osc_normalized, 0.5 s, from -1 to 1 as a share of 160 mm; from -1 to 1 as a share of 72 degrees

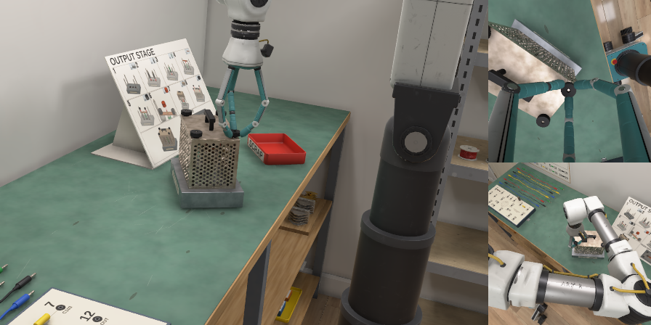R 373 -228 176, 0 0 -100, -62 79 0, 19, tips 0 -16 198, 11 8 198, -16 8 199. Base. Camera 8 906 560, 27 -89 -36, -94 -32 9

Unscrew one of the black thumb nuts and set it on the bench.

[0.002, 0.002, -0.001, 0.002, -0.006, 0.806, 0.96, 0.000, 0.034, -0.015, -0.044, -0.033, -0.025, 0.044, -0.010, -0.025, 0.000, 0.000, 0.000]
